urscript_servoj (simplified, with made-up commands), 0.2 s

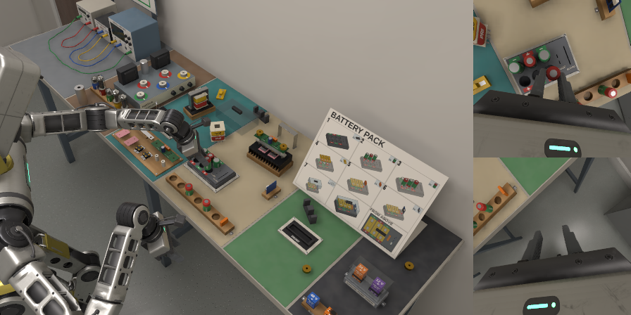R joints 47 62 -30 126 -116 103 52, 429 -300 152, 42 -5 -90, -12 -99 0, 40. L joints 71 12 -58 65 -132 82 29, 634 58 86, 43 -11 -89, -25 -97 0, 24. Torso joints 393. Base. Camera 318 -967 1186, 27 64 -71, 92 -39 1
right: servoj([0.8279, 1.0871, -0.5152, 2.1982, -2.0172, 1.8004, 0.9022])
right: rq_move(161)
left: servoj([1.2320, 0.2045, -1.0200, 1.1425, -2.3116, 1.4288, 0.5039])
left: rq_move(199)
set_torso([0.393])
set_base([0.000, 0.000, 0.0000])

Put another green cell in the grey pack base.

right: servoj([0.8275, 1.0876, -0.5146, 2.1986, -2.0161, 1.8001, 0.9024])
left: servoj([1.2268, 0.1990, -1.0239, 1.1189, -2.3191, 1.4022, 0.4930])
left: rq_move(254)
